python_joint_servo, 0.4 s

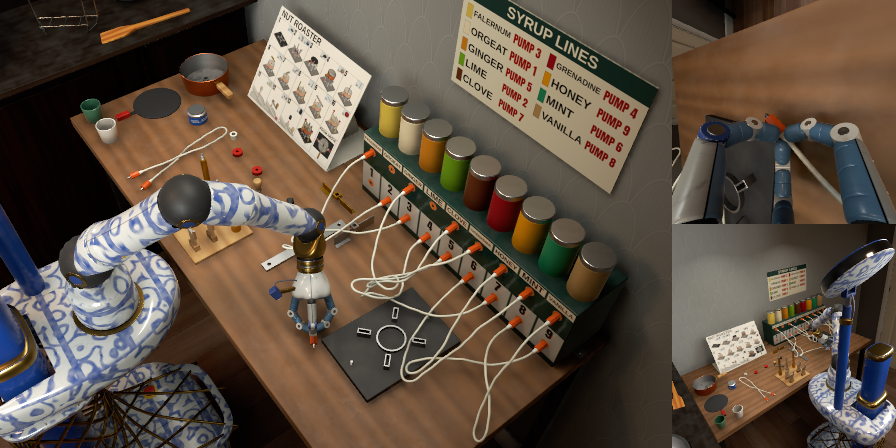R joints 49 43 32 103 116 -68 141, 405 -320 28, -32 -48 -82, 44 69 -58, 7, tips 0 -14 131, 9 4 133, -10 4 133. Torso joints 513. Base. Camera -15 -992 1324, 38 53 -76, 81 -59 0
arm.servo_j([0.860, 0.751, 0.562, 1.797, 2.033, -1.184, 2.462])
arm.gripper.move(0.007)
arm.move_thumb(0.000, -0.014, 0.131)
arm.move_index(0.009, 0.004, 0.133)
arm.move_middle(-0.010, 0.004, 0.133)
torso.move(0.513)
base.move(0.000, 0.000, 0.000)

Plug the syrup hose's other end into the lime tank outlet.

arm.servo_j([0.894, 0.603, 0.627, 1.856, 2.042, -1.157, 2.272])
arm.gripper.move(0.000)
arm.move_thumb(0.000, -0.006, 0.127)
arm.move_index(-0.006, -0.004, 0.122)
arm.move_middle(0.005, -0.003, 0.123)
